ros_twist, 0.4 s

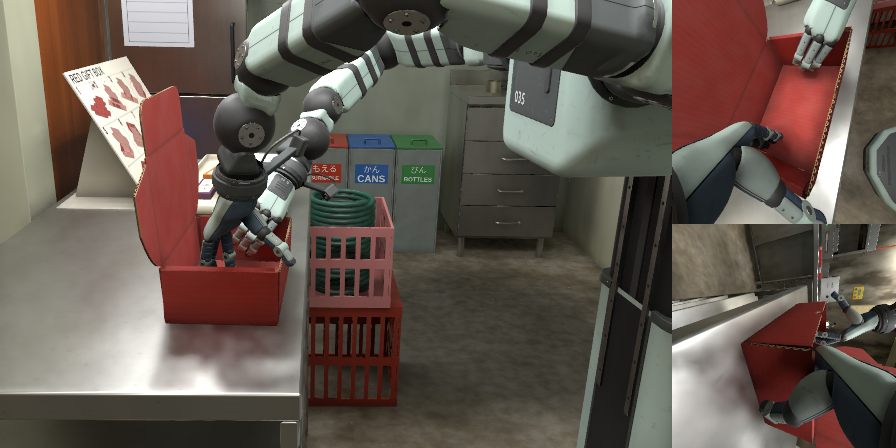R 499 -173 883, 57 -6 -82, 12 99 1, 36, tips 13 15 104, 18 64 105, 3 64 105, -11 64 102. L 490 28 917, -42 15 -90, -72 55 42, 81, tips 13 17 100, 17 -91 103, 3 -96 102, -10 -97 98. Base. Camera 499 829 1244, -13 -94 -31, -99 13 2

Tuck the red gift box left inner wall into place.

right_twist: {linear: {x: 0.000, y: 0.000, z: 0.000}, angular: {x: 0.00, y: 0.00, z: 0.00}}
right_gripper: {position: 0.036}
right_thumb: {thumb_x: 0.000, thumb_y: 0.000, thumb_z: 0.000}
right_index: {index_x: 0.000, index_y: 0.000, index_z: 0.000}
right_middle: {middle_x: 0.000, middle_y: 0.000, middle_z: 0.000}
right_ring: {ring_x: 0.000, ring_y: 0.000, ring_z: 0.000}
left_twist: {linear: {x: 0.023, y: 0.024, z: -0.003}, angular: {x: 0.06, y: -0.11, z: -0.68}}
left_gripper: {position: 0.081}
left_thumb: {thumb_x: 0.000, thumb_y: -0.004, thumb_z: 0.001}
left_index: {index_x: 0.000, index_y: 0.000, index_z: 0.000}
left_middle: {middle_x: 0.000, middle_y: 0.002, middle_z: 0.001}
left_ring: {ring_x: 0.000, ring_y: 0.002, ring_z: 0.004}
cmd_vel: {linear: {x: 0.000, y: 0.000}, angular: {z: 0.000}}
